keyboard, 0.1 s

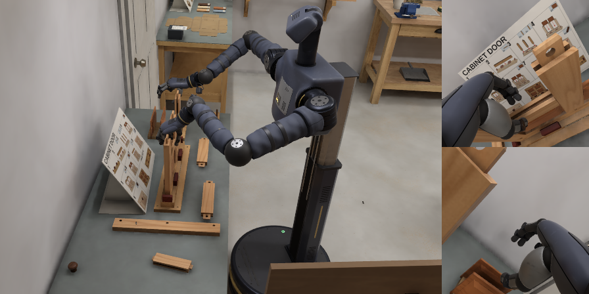R -215 1028 1902, -49 87 9, -87 -48 -8, 58, tips 15 10 124, 24 83 125, 6 83 125, -10 40 66, -22 39 59. L -159 1016 1500, 0 100 5, 100 0 -3, 31, tips 15 -24 125, 23 -70 126, 7 -70 125, -10 -42 57, -22 -41 51. Base. Camera 1268, 3 56 82, 100 -5 0

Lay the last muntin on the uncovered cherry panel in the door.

R> a5 f15 w9 k1 e1 l5 L> r22 s1 z25 thumb 0 1 0 index 0 -1 0 middle 0 -1 0
